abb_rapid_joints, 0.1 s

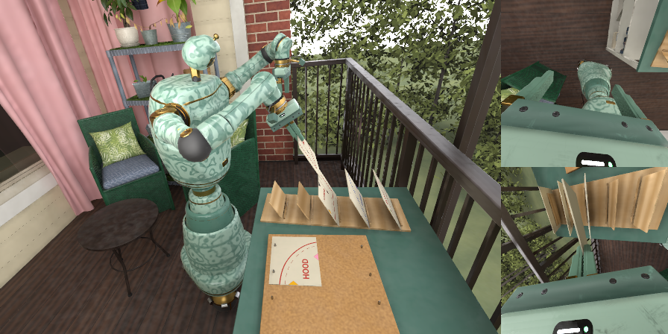R joints 102 44 -72 110 -138 108 104, 548 -168 276, 49 14 -86, -83 -24 -51, 1. L joints 135 51 -97 115 164 -125 109, 393 223 321, 0 0 -100, 0 -100 0, 110. Torso joints 298. Base. Camera 726 -1006 654, -35 80 -49, 93 35 -10
T_ROB_R: MoveAbsJ [102.1,43.9,-71.5,110.0,-138.4,107.8,104.0], vmax, fine, tool0;
T_ROB_R: g_MoveTo 1.0;
T_ROB_L: MoveAbsJ [135.4,51.4,-96.6,115.1,163.7,-124.7,108.8], vmax, fine, tool0;
T_ROB_L: g_MoveTo 110.0;
Set_torso [297.9];
Set_base [0.0,0.0,0.0];

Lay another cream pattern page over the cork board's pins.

T_ROB_R: MoveAbsJ [102.1,43.9,-71.5,110.1,-138.4,107.9,104.0], vmax, fine, tool0;
T_ROB_R: g_MoveTo 0.3;
Set_base [19.7,-23.6,5.5];
